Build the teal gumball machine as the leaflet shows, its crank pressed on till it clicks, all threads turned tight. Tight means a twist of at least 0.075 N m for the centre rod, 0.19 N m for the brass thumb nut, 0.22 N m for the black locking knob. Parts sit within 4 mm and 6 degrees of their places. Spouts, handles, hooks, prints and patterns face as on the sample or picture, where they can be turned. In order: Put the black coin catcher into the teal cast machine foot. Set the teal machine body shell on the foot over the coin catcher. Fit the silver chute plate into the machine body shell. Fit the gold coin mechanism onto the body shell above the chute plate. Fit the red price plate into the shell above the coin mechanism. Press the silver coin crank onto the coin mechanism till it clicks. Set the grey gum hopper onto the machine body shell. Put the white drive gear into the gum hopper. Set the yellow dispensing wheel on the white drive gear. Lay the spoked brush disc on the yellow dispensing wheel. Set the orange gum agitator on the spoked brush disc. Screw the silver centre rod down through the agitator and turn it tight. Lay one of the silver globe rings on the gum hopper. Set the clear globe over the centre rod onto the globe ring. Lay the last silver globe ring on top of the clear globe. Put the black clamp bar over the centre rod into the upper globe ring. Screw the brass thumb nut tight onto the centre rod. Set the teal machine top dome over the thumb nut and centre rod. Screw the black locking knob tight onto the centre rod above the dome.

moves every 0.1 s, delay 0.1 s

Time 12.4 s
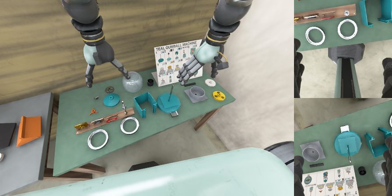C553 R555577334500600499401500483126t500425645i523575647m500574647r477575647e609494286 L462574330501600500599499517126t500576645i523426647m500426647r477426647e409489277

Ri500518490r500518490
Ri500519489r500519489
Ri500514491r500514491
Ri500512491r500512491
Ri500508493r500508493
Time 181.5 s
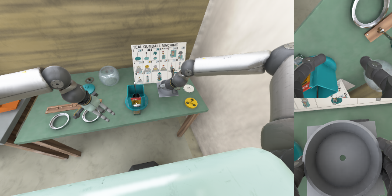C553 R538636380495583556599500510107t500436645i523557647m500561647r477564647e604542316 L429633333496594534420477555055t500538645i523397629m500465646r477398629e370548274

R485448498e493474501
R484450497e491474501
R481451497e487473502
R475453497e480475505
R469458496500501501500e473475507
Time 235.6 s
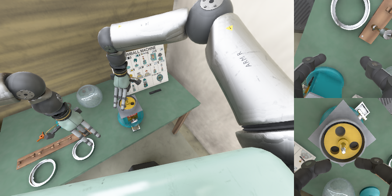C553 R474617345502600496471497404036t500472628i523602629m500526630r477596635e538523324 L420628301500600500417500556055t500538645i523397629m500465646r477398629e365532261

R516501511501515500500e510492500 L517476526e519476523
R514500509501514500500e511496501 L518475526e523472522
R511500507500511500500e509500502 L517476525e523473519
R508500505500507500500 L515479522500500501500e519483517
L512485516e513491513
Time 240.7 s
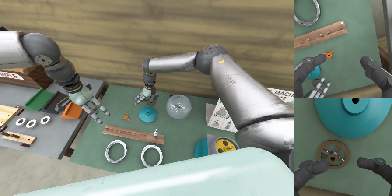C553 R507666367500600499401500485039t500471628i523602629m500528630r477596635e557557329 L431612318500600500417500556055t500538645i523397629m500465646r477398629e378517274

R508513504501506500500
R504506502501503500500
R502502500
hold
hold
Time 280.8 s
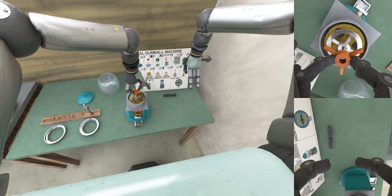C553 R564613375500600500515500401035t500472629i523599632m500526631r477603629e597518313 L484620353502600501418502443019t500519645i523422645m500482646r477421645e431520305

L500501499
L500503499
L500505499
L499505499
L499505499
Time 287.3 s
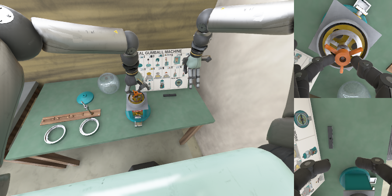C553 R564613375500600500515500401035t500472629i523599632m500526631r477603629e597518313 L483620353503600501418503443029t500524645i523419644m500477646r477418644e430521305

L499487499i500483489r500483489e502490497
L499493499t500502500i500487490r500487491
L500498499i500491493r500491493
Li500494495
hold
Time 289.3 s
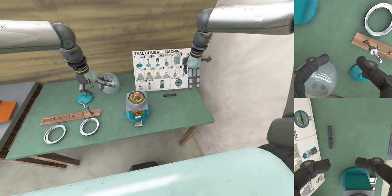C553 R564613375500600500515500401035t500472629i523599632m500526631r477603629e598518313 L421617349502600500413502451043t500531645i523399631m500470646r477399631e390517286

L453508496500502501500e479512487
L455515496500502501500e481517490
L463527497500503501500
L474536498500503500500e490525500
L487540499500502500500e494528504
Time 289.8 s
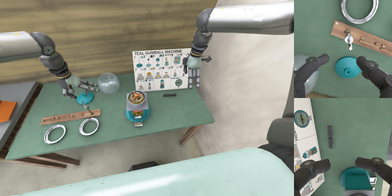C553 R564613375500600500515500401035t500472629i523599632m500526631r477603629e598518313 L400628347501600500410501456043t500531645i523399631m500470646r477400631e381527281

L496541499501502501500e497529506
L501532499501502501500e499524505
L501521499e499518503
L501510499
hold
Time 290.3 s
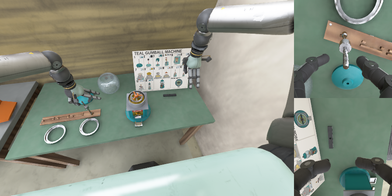C553 R564613375500600500515500401035t500472629i523599632m500526631r477603629e598518313 L398643347500600500409500458043t500531645i523399631m500470646r477400631e379538283

hold
hold
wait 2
L501505496
L501510493
L500514494
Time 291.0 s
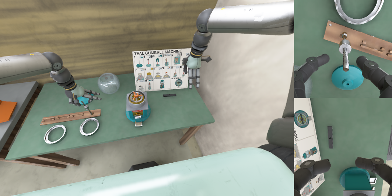C553 R564613375500600500515500401035t500472629i523599632m500526631r477603629e597518313 L399644346500600500409500458043t500531645i523399631m500470646r477400631e379539283

L500516497
L500516498
L500512499
L500507499
hold
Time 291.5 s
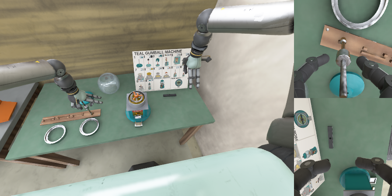C553 R564613375500600500515500401035t500472629i523599632m500526631r477603629e598518313 L399651345500600500409500458043t500531645i523399631m500470646r477400631e379543283

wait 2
Lt500497500i500498498m500503500r500498498
Lt500496500m500505500
Lt500496500
Lt500496500m500505500
Lt500496500m500505500
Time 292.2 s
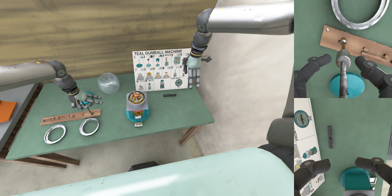C553 R564613375500600500515500401035t500472629i523599632m500526631r477603629e598518313 L398651345500600500409500458036t500528645i523400632m500474646r477400632e379543283

Lt500496500m500505500
Lt500496500m500505500
Lt500496500m500505500
Lt500496500m500505500
Lt500496500m500505500
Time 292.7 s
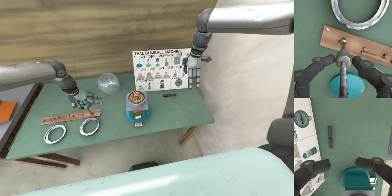C553 R564613375500600500515500401035t500472629i523599632m500526631r477603629e598518313 L398651345500600500409500458024t500523645i523400632m500481646r477400632e379543283

Lt500499500m500500501
Lt500497499i500498498m500506498r500498498
Lt500493498i500501501m500513495r500501501
Lt500489496i500505504m500519492r500504503
Li500507505m500517493r500506505
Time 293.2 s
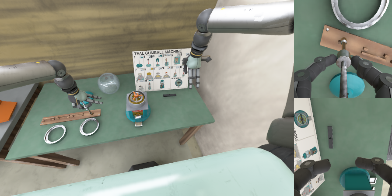C553 R564613375500600500515500401035t500472629i523599632m500526631r477603629e598518313 L398651345500600500409500458020t500521645i523401633m500484646r477402633e379543283

Lt500488496i500507505m500517493r500507505
Li500507505r500507505
Li500507504
Li500507504r500506504
L501495499
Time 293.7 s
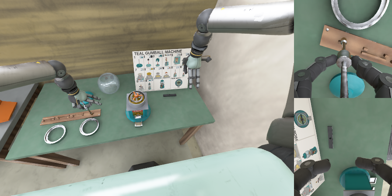C553 R564613375500600500515500401035t500472629i523599632m500526631r477603629e598518313 L398651345500600500409500458019t500521644i523412640m500484646r477410639e379543283

L501486499i500506503
L500477500i500506503
L501471499500501500500
L506465499500505500500i500505502e502478498
L514459500499512500500
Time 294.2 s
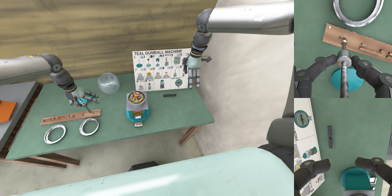C553 R564613375500600500515500401035t500472629i523599632m500526631r477603629e598518313 L399640345500600500409500459019t500521644i523420644m500484646r477414642e378535281

L519457501499516500500
L522455501500518500500
L522456501500519500500
L523458501500519500500
L525461501499519500500e519470504
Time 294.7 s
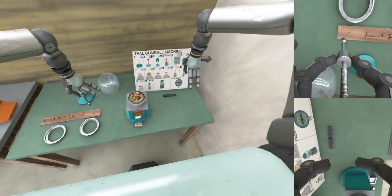C553 R564613375500600500515500401035t500472629i523599632m500526631r477603629e598518314 L410616347500600500401500490019t500521644i523422645m500484646r477414642e382522281

L528464501499519501500e524466504
L531469502500519501500e524472505
L534475502500519500500e522481507
L537480502500519500500e523486510
L540486502499518500500e525489512
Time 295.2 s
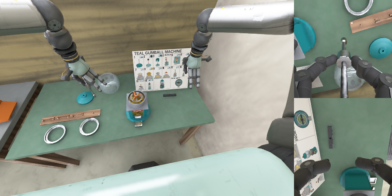C553 R564613375500600500515500401035t500472629i523599632m500526631r477603629e597518314 L427598348500600500404500527019t500521644i523422645m500484646r477414642e395508285

L544492503499518500500e528492514
L547497504500518499500e530495515
L549500504500519499500e532496515
L549500503500519500500
L548500503500518500500
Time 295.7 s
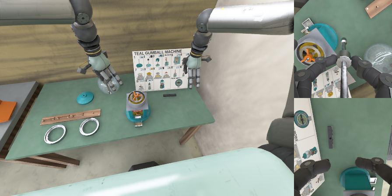C553 R564613375500600500515500401035t500472629i523599632m500526631r477603629e597518313 L453595350500600499419500559019t500521644i523422645m500484646r477414642e412505292

L549501503500518499500
L547501503500518499500
L544501503501517500500
L538500502501514500500
L527500501500510500500
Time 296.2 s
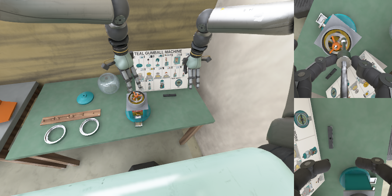C553 R564613375500600500515500401035t500472629i523599632m500526631r477603629e597518313 L478596352500600499443500582019t500521644i523422645m500484646r477414642e432505298

L515500501500506500500
hold
L500500499501501499500
hold
L499500499500500500500
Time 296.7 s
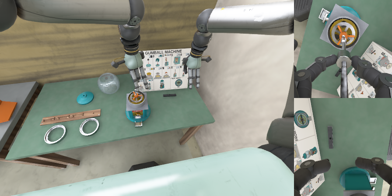C553 R564613375500600500515500401035t500472629i523599632m500526631r477603629e597518313 L484595353500600500450500587019t500521644i523422645m500484646r477414642e435506298

L499501499
hold
hold
L499500498
L498500498
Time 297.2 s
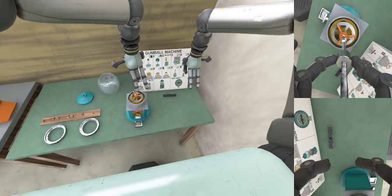C553 R564613375500600500515500401035t500472629i523599632m500526631r477603629e597518313 L484596353500600499450500587019t500521644i523422645m500484646r477414642e436506298

hold
hold
hold
L500505498e502501500
L500510497e501503501
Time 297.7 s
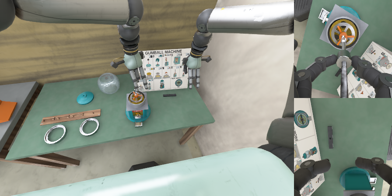C553 R564613375500600500515500401035t500472629i523599632m500526631r477603629e597518313 L484596353500600500450500587019t500521644i523422645m500484646r477414642e435505298

L500508498
hold
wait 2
L499501498
L499503498
L499504498
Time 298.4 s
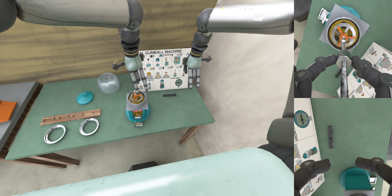C553 R564613375500600500515500401035t500472629i523599632m500526631r477603629e597518313 L484598353500600500450500587019t500521644i523422645m500484646r477414642e435506299

L500504498
L500505499
L500505499
L499505499
L499505498
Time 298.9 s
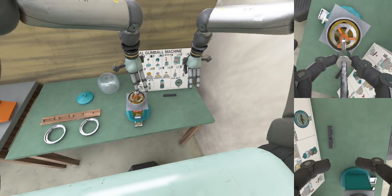C553 R564613375500600500515500401035t500472629i523599632m500526631r477603629e597518313 L484601353500600499450500587019t500521644i523422645m500484646r477414642e435508299

hold
L500500498
hold
hold
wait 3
L500500498500503500500
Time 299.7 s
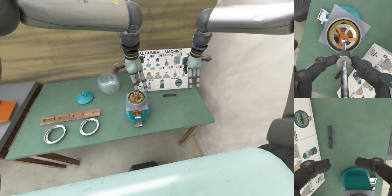C553 R564613375500600500515500401035t500472629i523599632m500526631r477603629e597518313 L484601353500600500450500587019t500521644i523422645m500484646r477414642e435508299

L500500498500509500500
L500500498499517499500
L500500498499525499500
L500500498500533500500
L500500498500541500500
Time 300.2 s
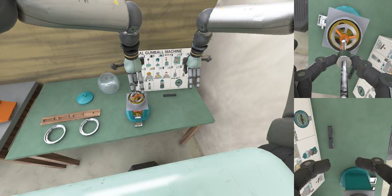C553 R564613375500600500515500401035t500472629i523599632m500526631r477603629e597518313 L484601353500600499486501599019t500521645i523422645m500484646r477414642e436505298

L500500499500544499500
L500501499500545499500
L501501498500545499500
L501500498500546499500
L501501498500545499500
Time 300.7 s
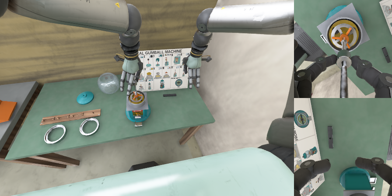C553 R564613375500600500515500401035t500472629i523599632m500526631r477603629e597518313 L484601353500600499565501576019t500521644i523422645m500484646r477414642e440500295

L501501498500546500500
L501501498499546500500
L501500498499545499500
L501501498500545499500
L501501497500546499500
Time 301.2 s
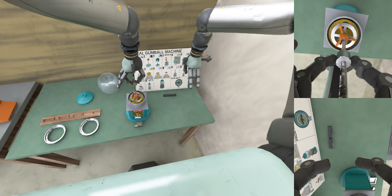C553 R564613375500600500515500401035t500472629i523599632m500526631r477603629e597518313 L484601353500600499600500500019t500520644i523422645m500483646r477414642e445495291

L500501497499546499500
L500501497499546499500
L500501497500546499500
L500501497500545499500
L500501497499546499500
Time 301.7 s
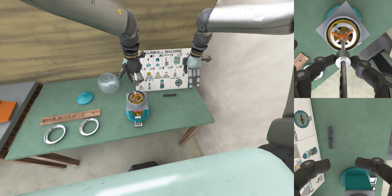C553 R564613375500600500515500401035t500472629i523599632m500526631r477603629e597518313 L484601353500600500565500424019t500519644i523422645m500483646r477414642e450492288

L500501497499544500500
L500501497500529500500
L500501497500511499500
hold
hold
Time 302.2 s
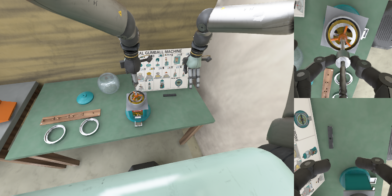C553 R564613375500600500515500401035t500472629i523599632m500526631r477603629e597518313 L484601353500600500528500404019t500519644i523422645m500483646r477414642e452491287

L500500499500500500500
hold
hold
hold
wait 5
L499501498500498500500t500495498m500510497
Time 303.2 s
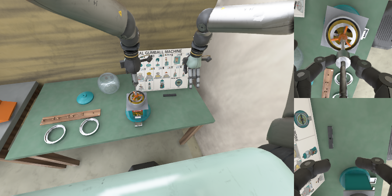C553 R564613375500600500515500401035t500472629i523599632m500526631r477603629e597518313 L484601353500600500528500404019t500519644i523422645m500483646r477414642e452491287

L500501497500496500500t500499500m500501500
L500501498499492500500t500501500m500499500e493505505
L500501499499487500500e487508509
L500501499500479500500t500502500m500500499e484511511
L500501499501470500500
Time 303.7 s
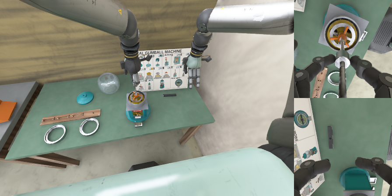C553 R564613375500600500515500401035t500472629i523599632m500526631r477603629e597518313 L484601353500600499548499412023t500521645i523422645m500480647r477414642e447494290

L499501499501459501500t500505500i500498499m500496500r500499499e483515512
L500500499500450501500t500505500i500488494m500494500r500491494
L499500499500447500500i500483491m500493500r500488491
L500500499501447501500t500503500m500497500r500487490
L500500499501447501500i500487491r500492493
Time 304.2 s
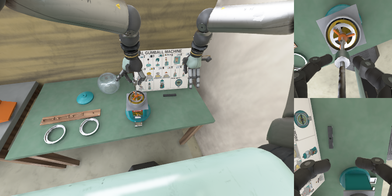C553 R564613375500600500515500401035t500472629i523599632m500526631r477603629e597518313 L484601353500600499599500486034t500526645i523408638m500474646r477405636e439501296

L500500499500447500500i500490492m500501500r500492493
L499501499500446500500
L500501499500445501500r500493494
L500500499500446501500i500498498r500496496e497510505
L500500499501446501500r500496496
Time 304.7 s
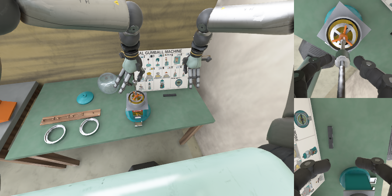C553 R564613375500600500515500401035t500472629i523599632m500526631r477603629e597518313 L484601353500600499563501578034t500527645i523398630m500475646r477399631e435508299

L500501499501447501500r500499499e496509504
L500501498500446500500r500499499e499504502
L499500499500446500500e500501500
L499500499501446501500e500502501
L500500499501446501500e500501501
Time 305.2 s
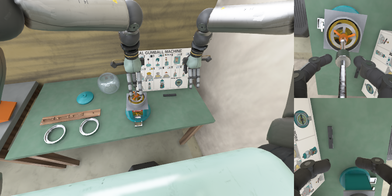C553 R564613375500600500515500401035t500472629i523599632m500526631r477603629e597518313 L484601353500600499466500594034t500527645i523398629m500475646r477398629e434510301

L500501498500446500500e501500500
L499501498500445500500e501500500
L499500499500446501500e501500500
L499500499500446500500e501499500
L500501498501447500500e500500500
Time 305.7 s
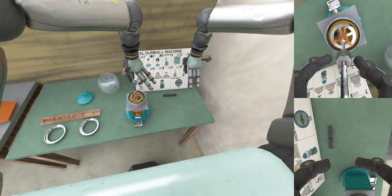C553 R564613375500600500515500401035t500472629i523599632m500526631r477603629e597518313 L484601353500600499402500518034t500527645i523398629m500475646r477398629e434510301

L500500499501446501500e500502501
L499500499500446500500e501501501
L499501499500446500500e501499499
L499501499500446501500e501501500
L500500498501447501500e501501501
